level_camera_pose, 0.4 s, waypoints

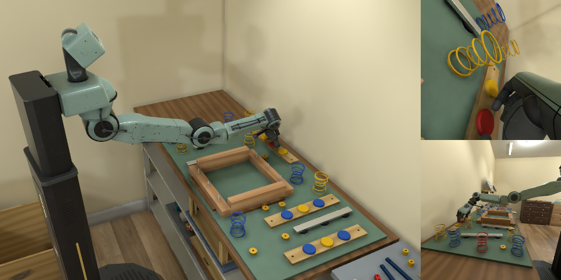R 311 1076 1718, 41 91 10, -23 0 97, 29, tips 20 23 135, 21 90 137, 8 53 89, -14 48 79. Camera 1112, 0 52 85, 100 1 0
R578769680541591510477500597029t500500500i500500500m500500500r500500500

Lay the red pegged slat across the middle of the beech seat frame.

R578771680541591510477500597025t500500499i500499498m500500499r500500498
